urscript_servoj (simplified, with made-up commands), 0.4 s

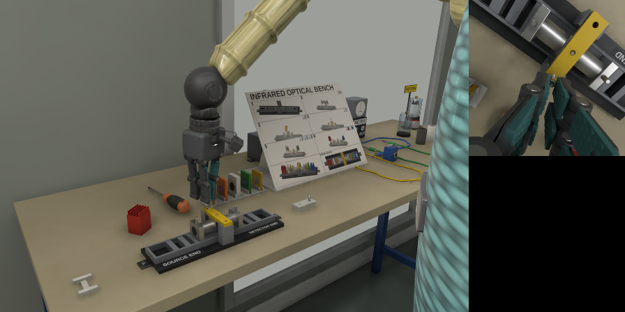R joints 134 47 19 122 95 45 -117, 616 -345 96, 7 -2 -100, 14 99 -1, 8. Torso joints 778. Camera 213 299 433, 43 -85 -32, -89 -45 0
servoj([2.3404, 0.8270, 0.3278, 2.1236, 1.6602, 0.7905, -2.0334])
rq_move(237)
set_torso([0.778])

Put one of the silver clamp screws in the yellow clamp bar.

servoj([2.3310, 0.8243, 0.3272, 2.1223, 1.6517, 0.7832, -2.0262])
rq_move(241)
